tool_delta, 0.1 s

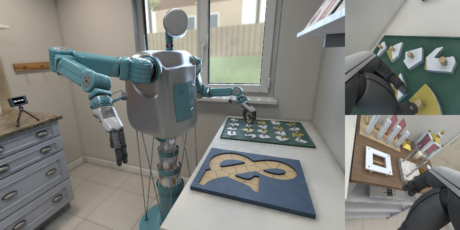R -177 269 549, 0 100 0, 49 0 -87, 96, tips 15 -12 123, 21 106 124, 4 106 125. L 497 455 1300, 0 100 0, -68 0 73, 9, tips 15 -30 124, 15 -64 125, 6 -43 74. Base. Camera 527, -1 28 96, 100 4 0

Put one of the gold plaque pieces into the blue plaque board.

R500500500 L500499513499499501499t500500500i501500499m500500500 B500500500
